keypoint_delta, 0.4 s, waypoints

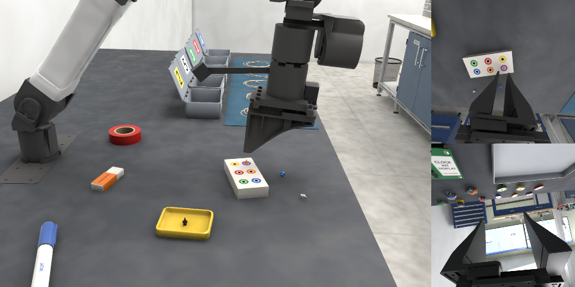R -88 201 31, 79 59 16, -20 0 98, 75. L 59 272 608, -7 100 -1, 16 2 99, 16. Camera 327, 1 41 91, 100 -2 0

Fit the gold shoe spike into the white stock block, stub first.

L435466510586491507579491467
